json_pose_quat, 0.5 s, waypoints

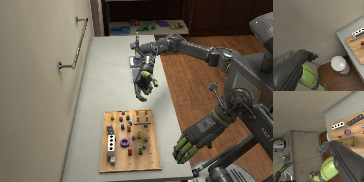R 498 -89 347, -11 99 -6, 68 3 -73, 61, tips 15 8 124, 23 85 126, 6 85 125, -10 40 66, -21 39 60. L 456 224 336, 0 0 -100, -100 0 0, 96, tips 15 12 123, 21 -106 124, 4 -106 125, -13 -107 122, -28 -104 102. Base. Camera 758 646 949, -21 -76 -61, -96 28 -1
{"right": {"position": [0.498, -0.089, 0.347], "rotation": [0.649, -0.663, -0.305, -0.216], "gripper": 0.061, "thumb": [0.015, 0.008, 0.124], "index": [0.023, 0.085, 0.126], "middle": [0.006, 0.085, 0.125], "ring": [-0.010, 0.040, 0.066], "little": [-0.021, 0.039, 0.060]}, "left": {"position": [0.456, 0.224, 0.336], "rotation": [0.000, 0.707, -0.707, -0.001], "gripper": 0.096, "thumb": [0.015, 0.012, 0.123], "index": [0.021, -0.106, 0.124], "middle": [0.004, -0.106, 0.125], "ring": [-0.013, -0.107, 0.122], "little": [-0.028, -0.104, 0.102]}, "base": [0.000, 0.000, 0.000]}

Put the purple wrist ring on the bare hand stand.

{"right": {"position": [0.578, -0.054, 0.353], "rotation": [0.851, -0.463, 0.213, -0.132], "gripper": 0.062, "thumb": [0.015, 0.008, 0.125], "little": [-0.021, 0.039, 0.059]}}
